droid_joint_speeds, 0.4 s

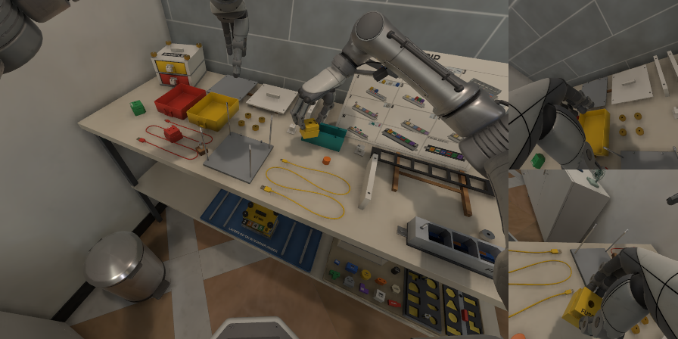R joints 63 51 -39 92 108 -88 -50, 649 -180 982, 0 0 -100, -21 98 0, 34, tips 15 26 134, 25 77 135, 7 77 135, -11 47 60. L joints 101 41 -67 79 -108 85 -121, 699 19 1136, -1 0 -100, -100 0 1, 104, tips 9 10 133, 25 -112 135, 6 -113 135, -11 -113 131. Torso joints 668. Base. Camera 140 0 1363, 66 -2 -76, -3 -100 0

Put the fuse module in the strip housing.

[0.00, -0.01, 0.00, -0.02, 0.01, -0.01, -0.01, 0.81, 0.000, 0.000, 0.000, 0.000, 0.000, 0.000, 0.000, 0.000, 0.000, 0.000, 0.000, 0.000, -0.01, 0.00, 0.00, -0.01, 0.00, -0.01, -0.01, 0.00, 0.000, 0.000, 0.000, 0.000, 0.000, 0.000, 0.000, 0.000, 0.000, 0.000, 0.000, 0.000, 0.000, -0.143, -0.039, -0.425]
